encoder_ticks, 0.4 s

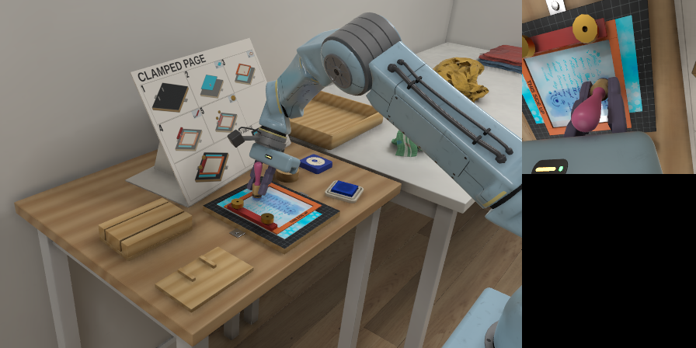R joints -1 59 -28 76 30 83 20, 668 -68 847, 1 45 -89, 100 0 1, 19. Torso joints 494. Camera 44 682 1383, 56 -69 -46, -76 -65 5
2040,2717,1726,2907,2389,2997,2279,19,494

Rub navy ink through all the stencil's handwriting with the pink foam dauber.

2024,2680,1715,3014,2420,2952,2235,0,494
